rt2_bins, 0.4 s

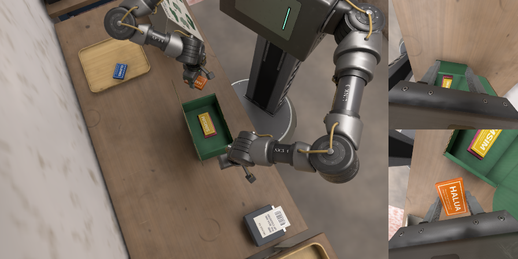R 296 -164 123, 0 -1 -100, 98 19 0, 54. L 494 172 161, 0 -17 -99, 85 -52 9, 61. Base. Camera 760 319 1325, -23 -27 -94, -65 76 -6

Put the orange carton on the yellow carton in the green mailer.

0 139 134 134 128 128 28 140 128 128 128 128 128 128 114 128 128 128
